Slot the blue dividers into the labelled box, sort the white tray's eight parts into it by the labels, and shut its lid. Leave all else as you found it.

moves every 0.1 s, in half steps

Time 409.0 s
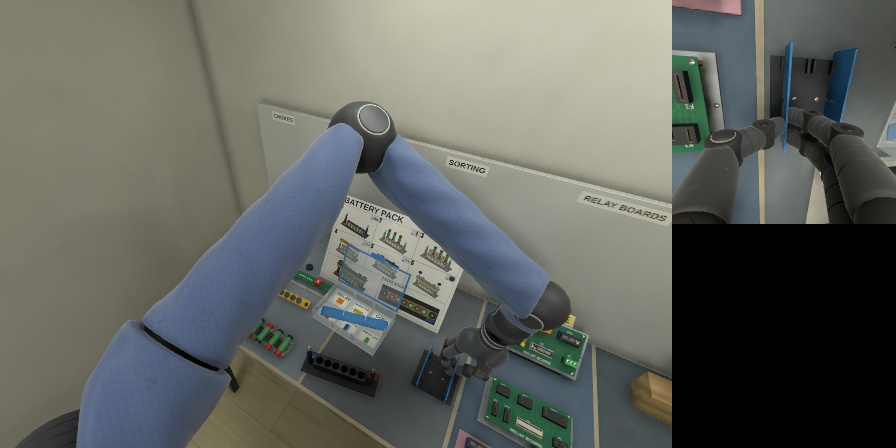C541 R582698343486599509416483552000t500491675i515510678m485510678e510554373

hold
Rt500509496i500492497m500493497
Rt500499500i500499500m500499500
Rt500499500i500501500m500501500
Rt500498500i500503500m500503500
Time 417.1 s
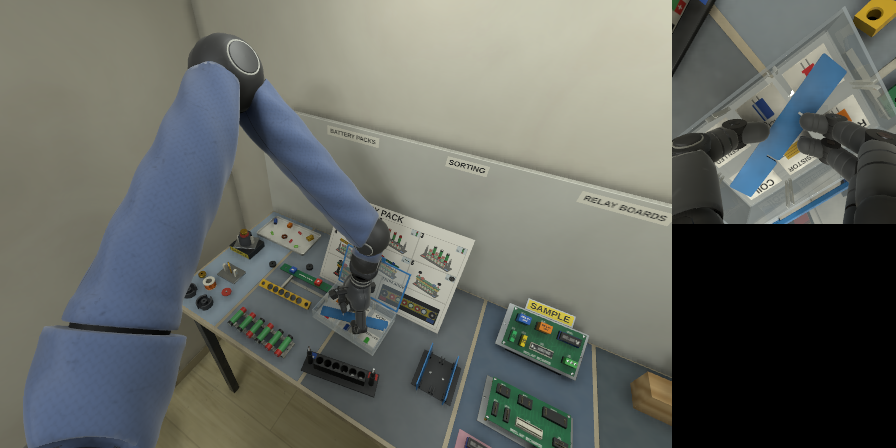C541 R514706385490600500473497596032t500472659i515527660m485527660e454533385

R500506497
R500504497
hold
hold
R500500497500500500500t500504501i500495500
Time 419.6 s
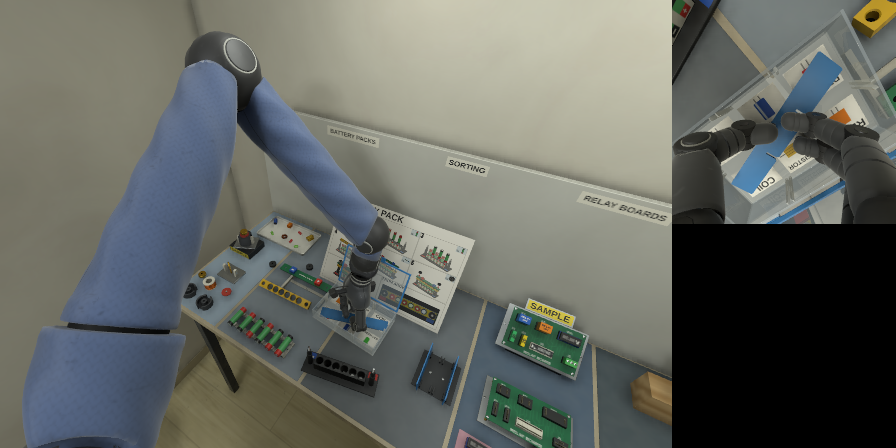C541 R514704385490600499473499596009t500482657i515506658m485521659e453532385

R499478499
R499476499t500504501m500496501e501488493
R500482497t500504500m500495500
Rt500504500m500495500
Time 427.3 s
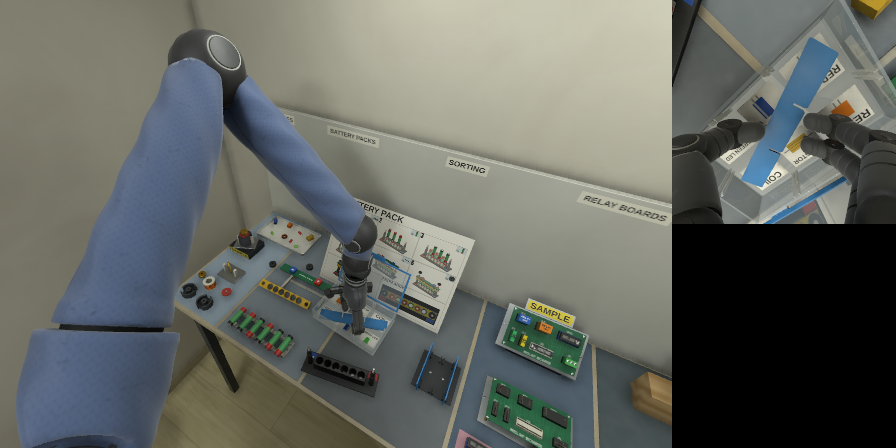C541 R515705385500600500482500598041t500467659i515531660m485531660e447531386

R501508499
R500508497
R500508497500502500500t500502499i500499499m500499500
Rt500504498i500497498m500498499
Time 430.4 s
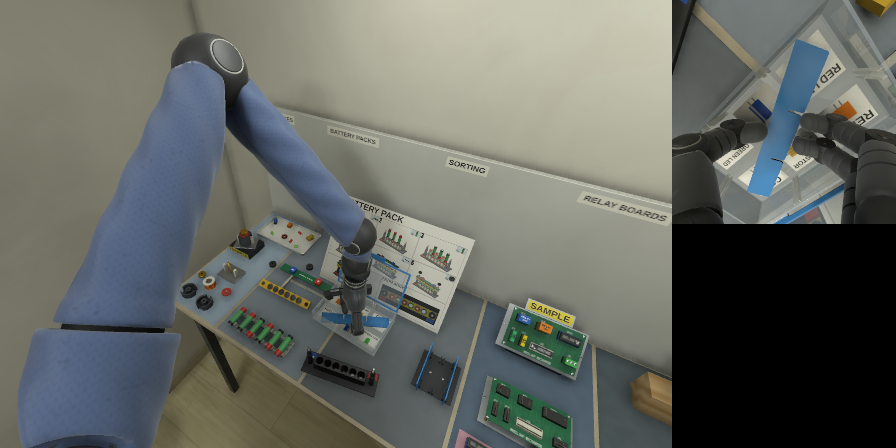C541 R515707384500600500483500599031t500470659i515527660m485521658e448533386

R500496497
R499494499
R499492499t500510496i500489497m500496499
R500488497
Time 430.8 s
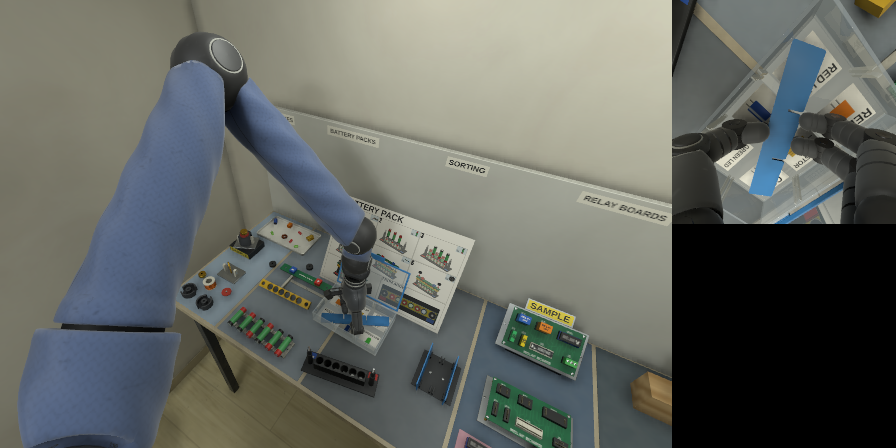C541 R515706384500600499483501598027t500473658i515526661m485518658e447532386

R500484497i500488496m500497500
R500484497i500487495
hold
Rt500506498
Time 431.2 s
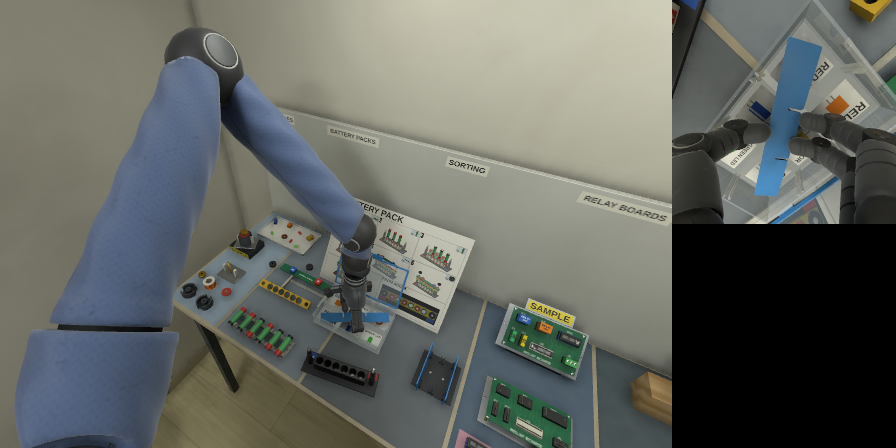C541 R515704384500600500483500598025t500474658i515526662m485516657e446531385

R500498497
hold
hold
R500496497500504500500
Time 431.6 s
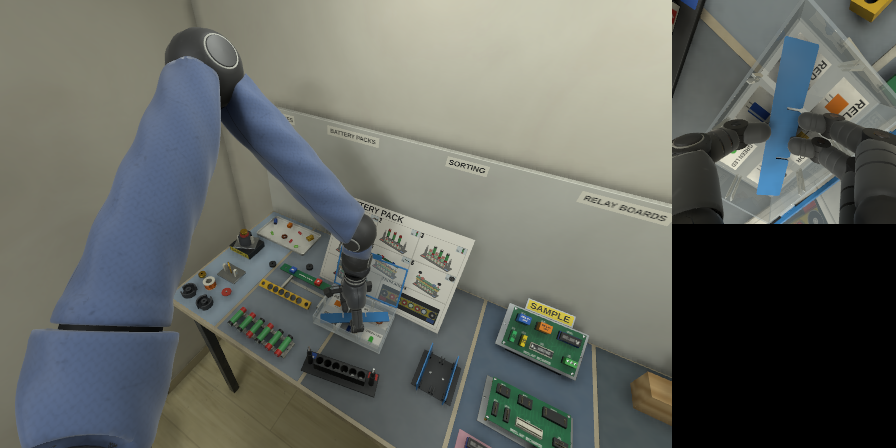C541 R515704384500600499483501598024t500474658i515525662m485516657e446531385

R500494497500508500500
R500492497500510500500
R499490499501510501500
R499486499501506501500t500508497i500488495m500498500
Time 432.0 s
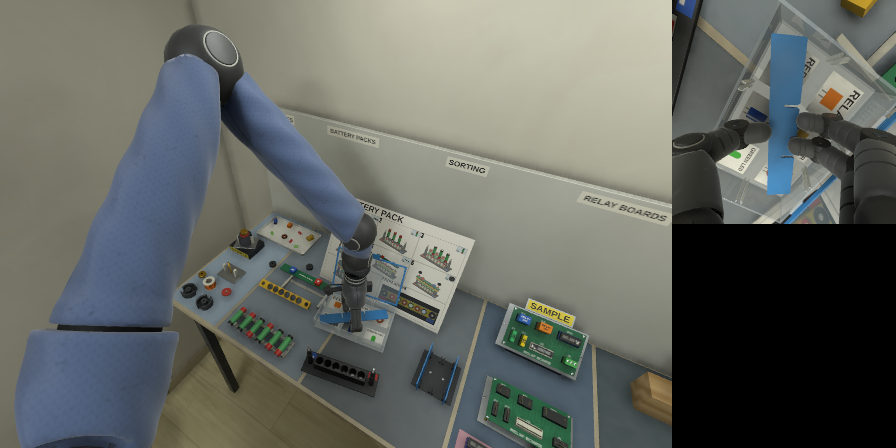C541 R515703384500600500490500599022t500474658i515523661m485516657e447530385

R500480497500502500500
R500472497
R500466497
R500462497
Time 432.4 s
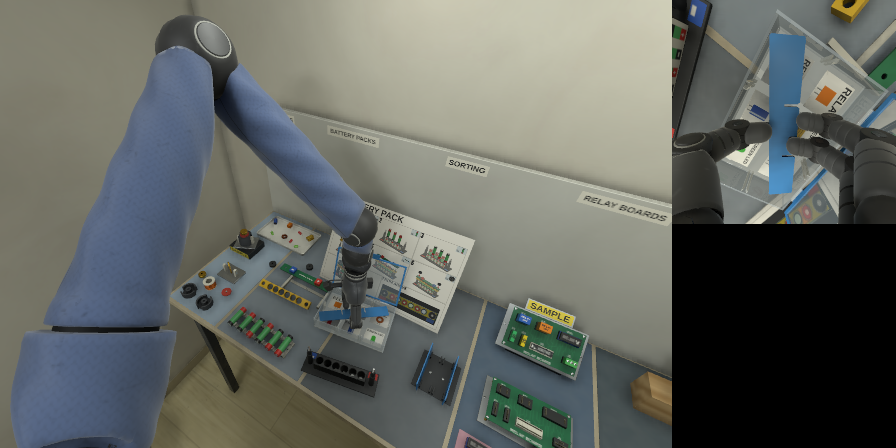C541 R515698384500600500491500600021t500475658i515523662m485514657e445526383

R501462499
R501466499
R499470499
R499482499
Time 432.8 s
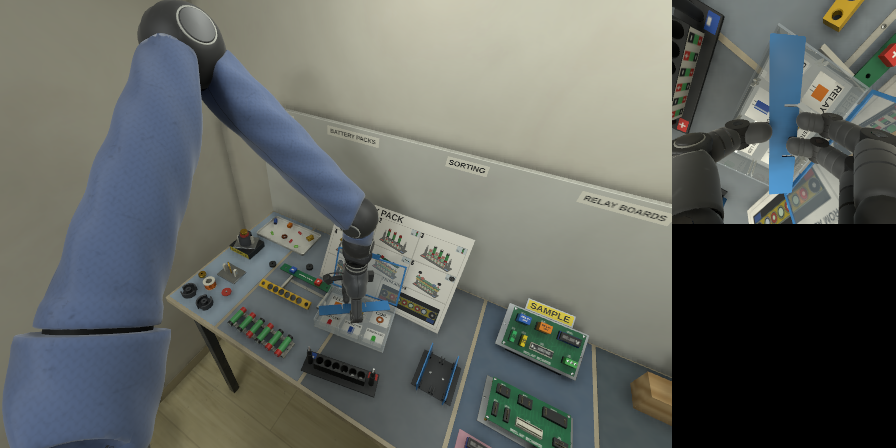C541 R514691385500600500491500600021t500475658i515523662m485514657e442522380

hold
R503498497
hold
hold
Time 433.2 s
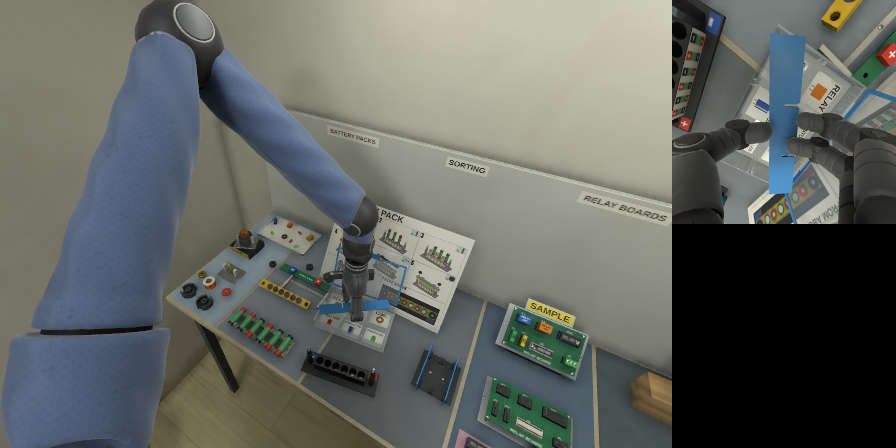C541 R515691385500600500491500600021t500475658i515523662m485514657e442521380

hold
R489494486509494503500
R480492478516486504500
R477492475513480504500
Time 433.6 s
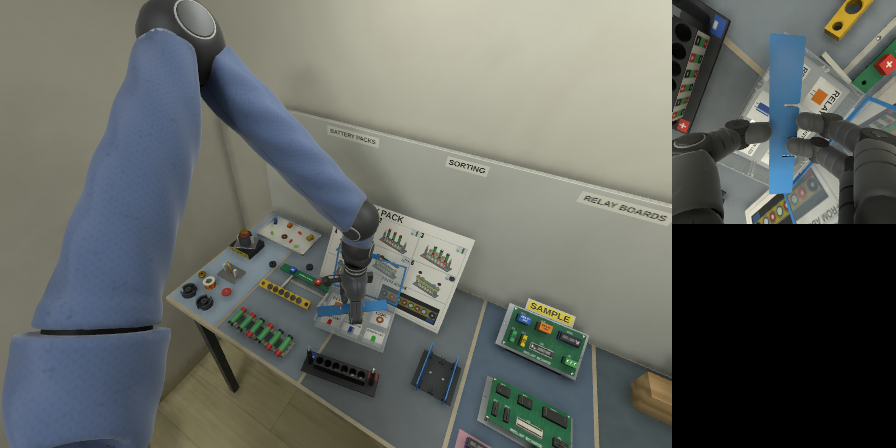C541 R513690383498600505486495599021t500475658i515523662m485514657e443520379

R476494479504478501500
R474496483500476500500e493502501
R472496486500474500500
R472496489501470501500
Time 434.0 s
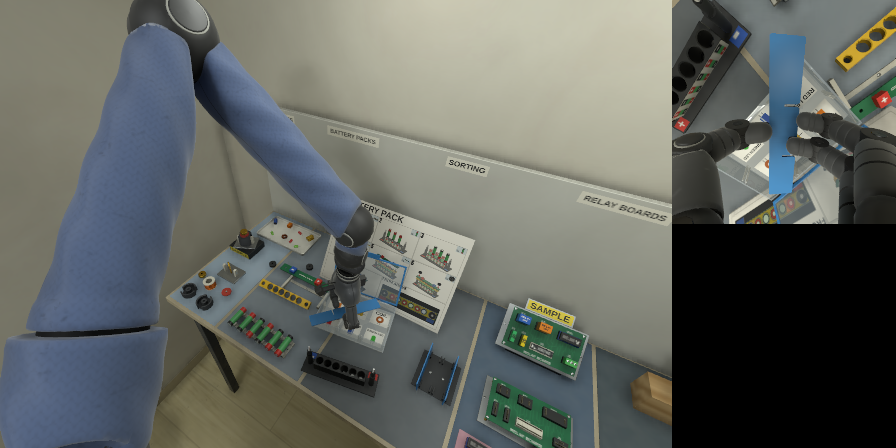C541 R508690379497600506471493595021t500475658i515523662m485514657e440518378

R472496489501468501500
R470498490500466500500
R469498495500466500500
R470498499500466500500
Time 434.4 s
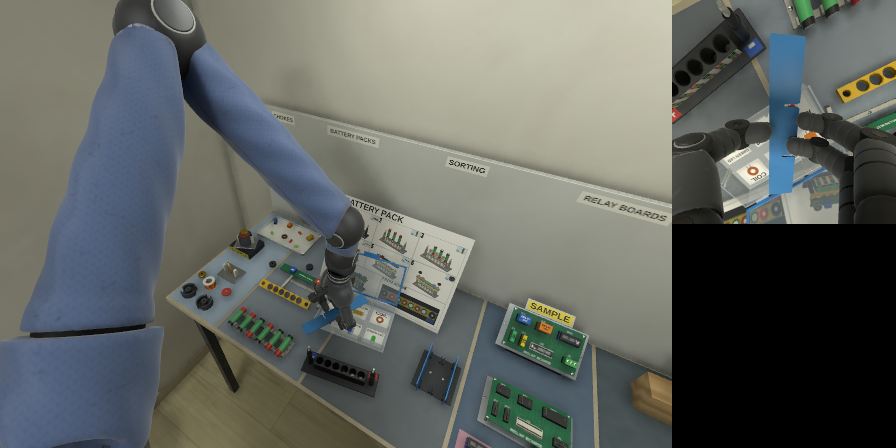C541 R500690378495600506446492584021t500475658i515523662m485514657e435519379

R476498502500466500500
R477500503500466500500
R477502503500466503500
R479504504500466503500
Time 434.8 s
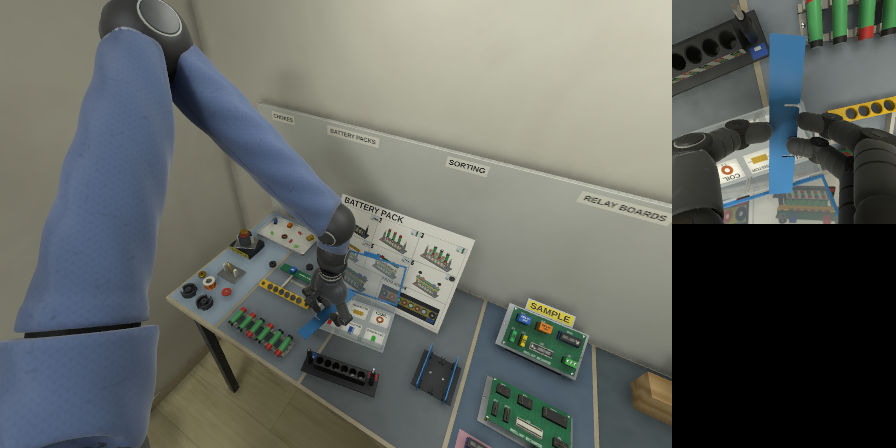C541 R495690379493600504426493567021t500475658i515523662m485514657e430520379

R482504504500468500500
R483504503501474499500t500507498i500487494e492510506
R487504502501478501500
R492506500501482501500
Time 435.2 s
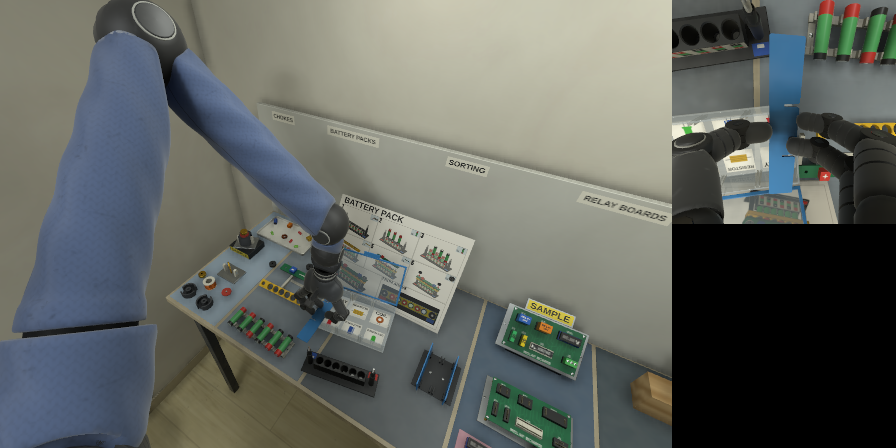C541 R491692380493600503414492550021t500475659i515523662m485514657e428521380

R493508501500484500500
R494508503500488500500
R494506503500490500500
R497502500
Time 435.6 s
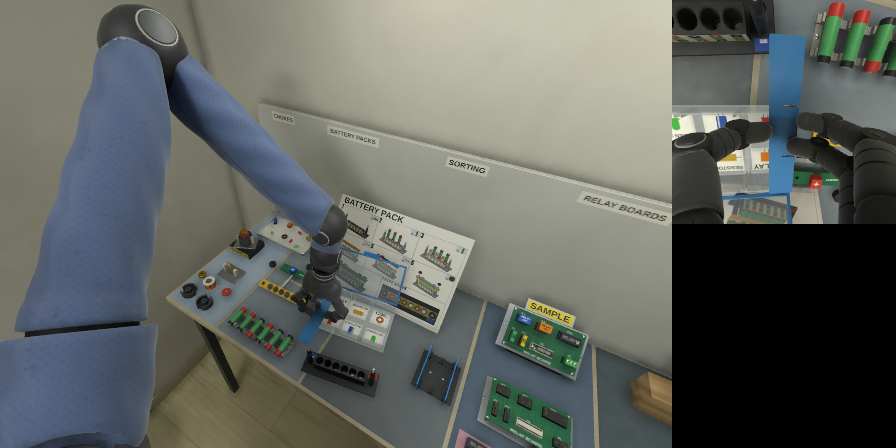C541 R490694381492600502409492541021t500475659i515523662m485514657e427524381

hold
hold
hold
R503504497
R504510499501498499500
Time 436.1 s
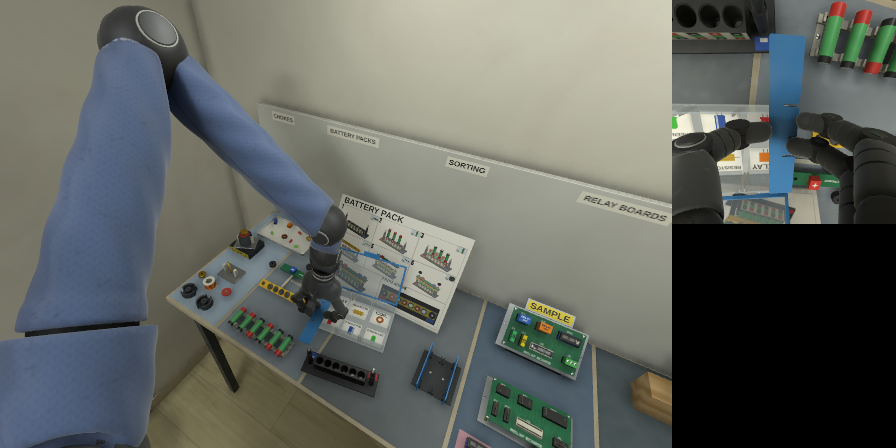C541 R490695381492600502409492541021t500475659i515523662m485514657e427524382

R503510497
R500504497
R500500497
hold
R500498497
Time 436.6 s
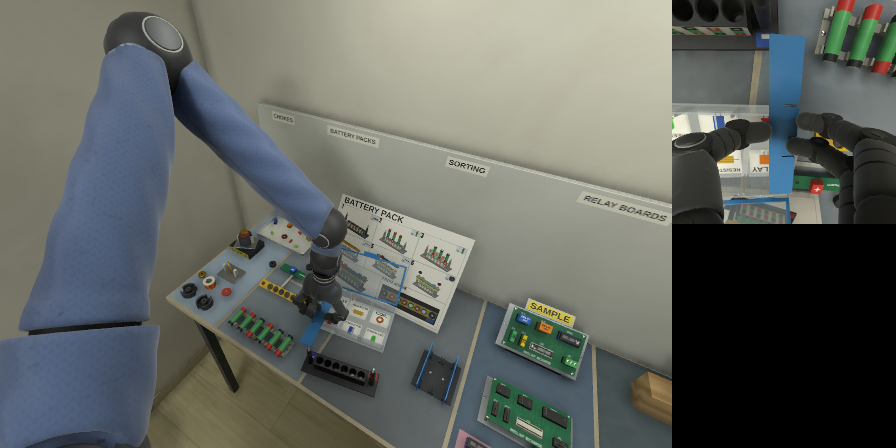C541 R491697381493600502408493540021t500475659i515523662m485514657e427526383

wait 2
Rt500505497i500491495
Rt500502499i500497499
Rt500499500i500501500m500501500
Rt500498500i500502500m500502500
Rt500496500i500504500m500504500
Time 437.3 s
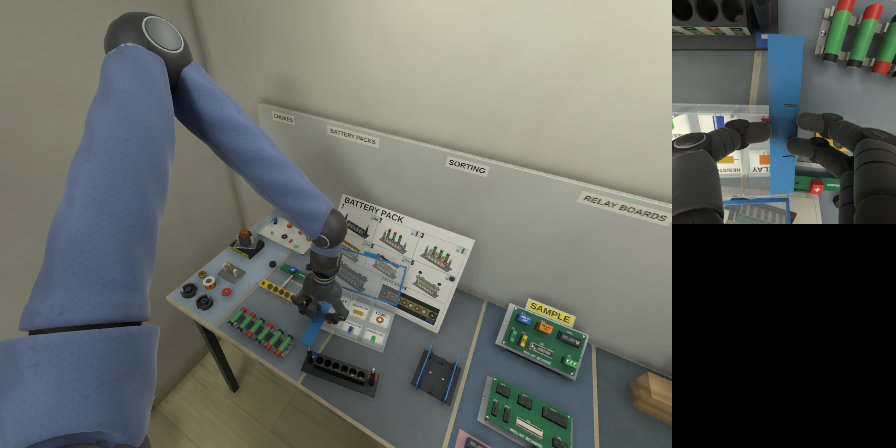C541 R491697381493600502408493540022t500475659i515523662m485514657e427526383

Rt500495500i500505500m500505500
Rt500492500i500508499m500514501
Rt500495500i500506499m500513502
Rm500511502
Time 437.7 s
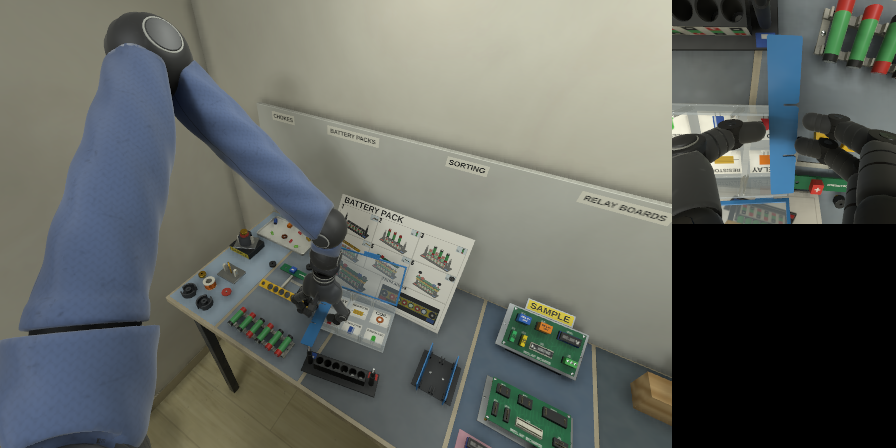C541 R491697381493600502408493540039t500467659i515531661m485526658e427526383

Ri500501499
hold
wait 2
R500496497t500501499
R500494497
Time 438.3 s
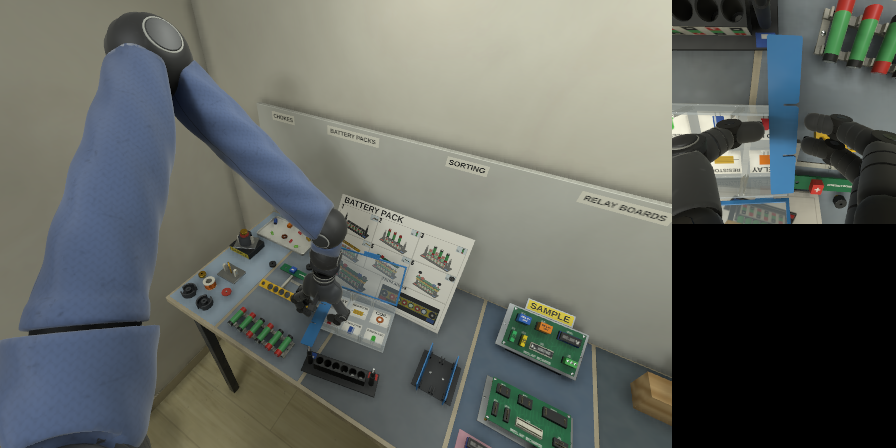C541 R491697381493600502408493540043t500466659i515532660m485531660e427526383

R500492497
R500490497
R500482497
R500470497
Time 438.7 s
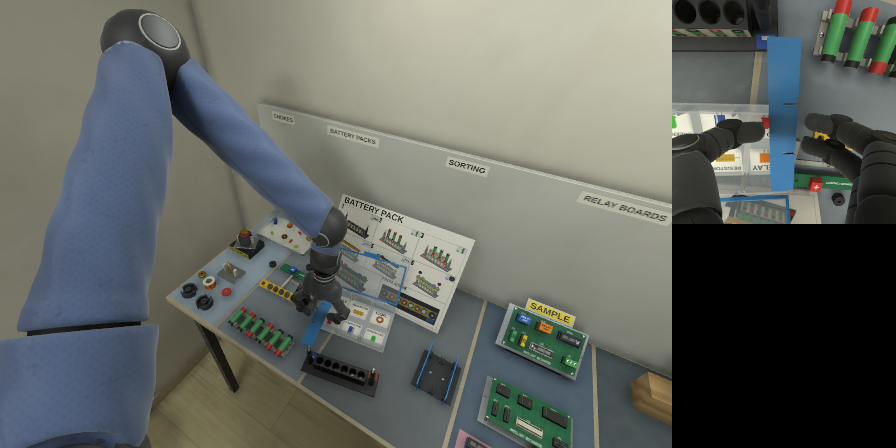C541 R491695381493600502409493540042t500467658i515532660m485531660e426525382

R500450497
R500434497
R500424497
R499426499e483456466
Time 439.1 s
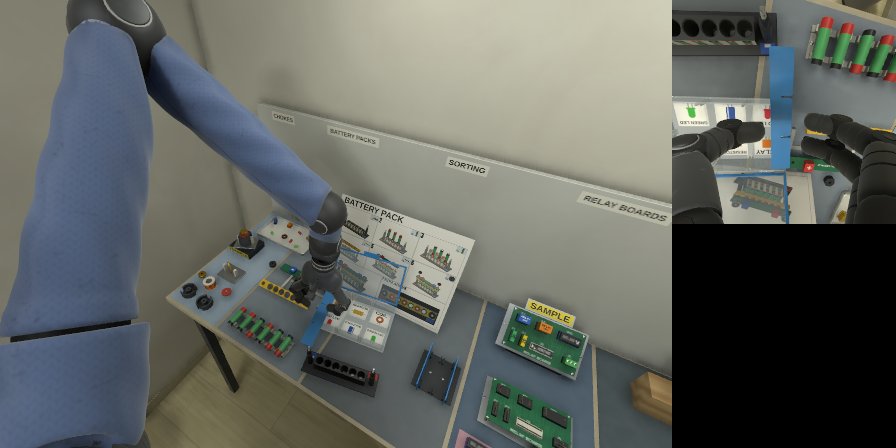C541 R491682381493600502409493540042t500467658i515532660m485531660e421516376

R499452499
R501482499
hold
hold
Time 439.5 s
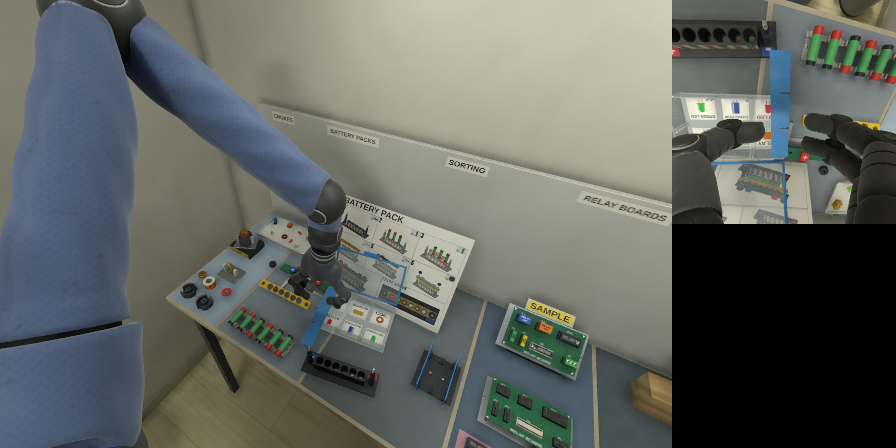C541 R491676381493600502409493540042t500467658i515532660m485531660e420512372

Rt500500501m500501501
Rt500493507i500507507m500507507
Rt500476518i500525517m500525517
Rt500456518i500545518m500545518
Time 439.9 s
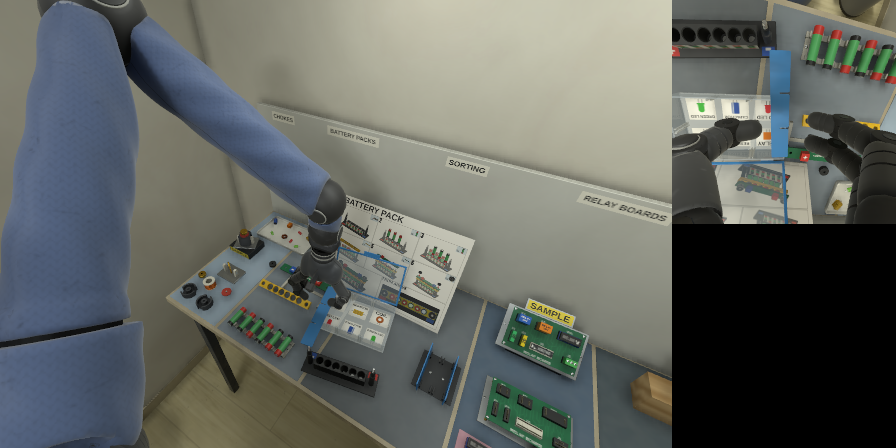C541 R491677381493600502409493540051t500463663i515536665m485536665e420512372

Rt500457511i500548510m500549510
Rt500466501
Ri500515498
Rt500492498i500504499m500504499
